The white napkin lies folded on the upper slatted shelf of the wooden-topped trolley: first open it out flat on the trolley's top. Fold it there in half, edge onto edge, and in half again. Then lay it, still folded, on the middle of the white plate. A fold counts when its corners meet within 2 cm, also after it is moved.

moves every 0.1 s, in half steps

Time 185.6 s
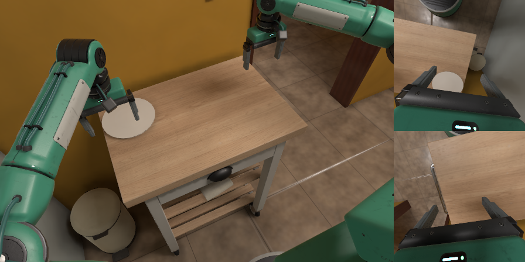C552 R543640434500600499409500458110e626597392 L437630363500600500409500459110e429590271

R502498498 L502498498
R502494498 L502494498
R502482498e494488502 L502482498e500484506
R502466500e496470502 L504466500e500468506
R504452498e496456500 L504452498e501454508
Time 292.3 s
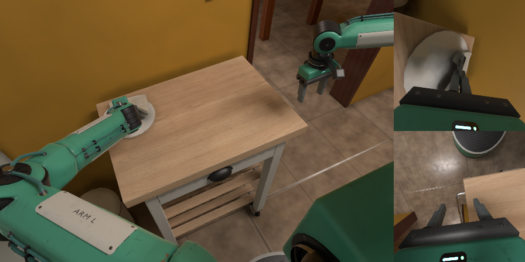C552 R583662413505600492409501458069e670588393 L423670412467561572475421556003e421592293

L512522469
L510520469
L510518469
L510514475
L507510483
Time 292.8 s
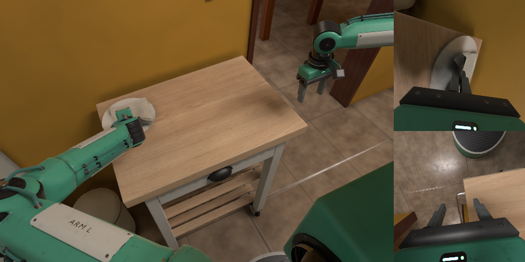C552 R584662413505600492409501458069e670588393 L426675405467561572475421556004e420595288

L501504492498500498500
hold
hold
hold
L504496494
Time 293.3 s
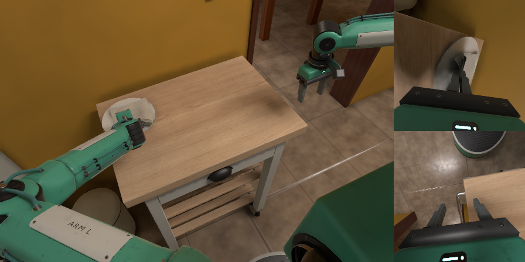C552 R584662413505600492409501458069e670588393 L426676405467561572474421556004e420595287

L507492487500500500510
L507486485500500500508
L507482483498500500511
L510476477
L514474469500500500518
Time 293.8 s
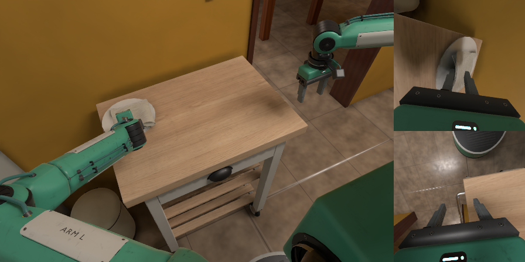C552 R583662413505600492409501458069e670588393 L428672400467562571475421556031e418593284

L515470465498500498500
L513464463496500498507
L511458463488500495500e493456484
Re494502502 L507454461479500490510e495438488
L499446464469498484500
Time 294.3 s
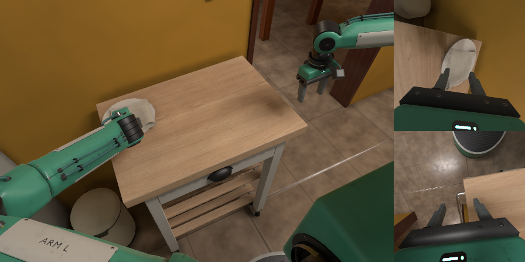C552 R583662413505600492409501458069e670588393 L430662390471571564471429564048e416584277

L492442469460498481511
L485442481456500481500
L479448492456500479513
L476452502456500479500
L474456506458500481518
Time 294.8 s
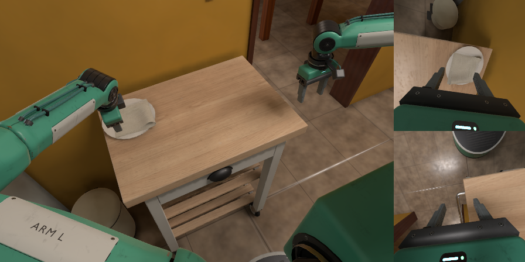C552 R583662413505600492409501458069e670588393 L425649388485593532461464585082e418568281

L482464505469500484500
L488474503477500488500
L494484498
hold
hold
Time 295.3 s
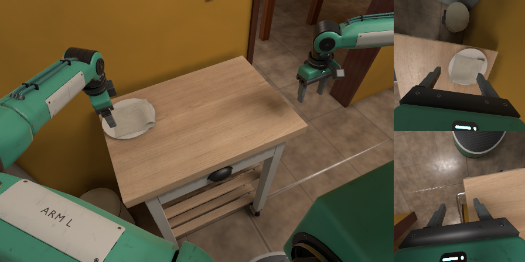C552 R583662413505600492409501458069e670588393 L422644388491598519460479589090e421567287

hold
hold
hold
hold
hold
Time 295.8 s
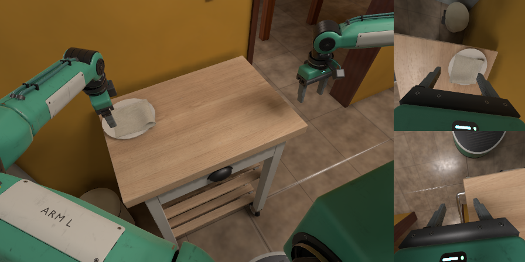C552 R584662413505600492409501458069e670588393 L422645389491598519460479589090e421567288

hold
hold
hold
hold
hold
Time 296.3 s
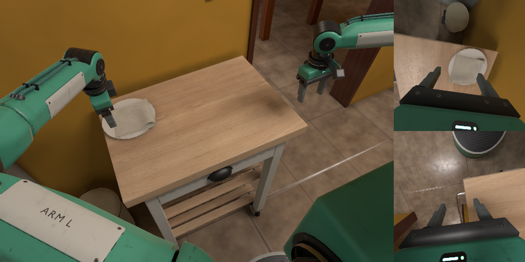C552 R583662413505600492409501458069e670588393 L422645389491598519460479589090e421567288

done
